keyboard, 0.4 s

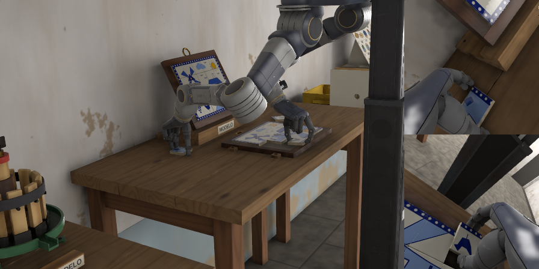R 296 491 1615, 7 100 -5, 81 -9 -58, 49, tips 15 12 124, 24 76 126, 7 77 125, -11 43 56, -22 42 51. L -98 509 1627, -1 100 1, 51 1 -86, 85, tips 15 3 124, 24 -97 126, 7 -97 125, -10 -40 66, -21 -39 60. Base. Camera 522, -1 27 96, 100 5 0

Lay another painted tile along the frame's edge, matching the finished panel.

R> d1 r1 i2 j2 z6 thumb -3 -29 5 index 1 16 2 middle 1 15 3 L> f1 x30 thumb 0 -15 0 index 0 19 0 middle 0 18 0
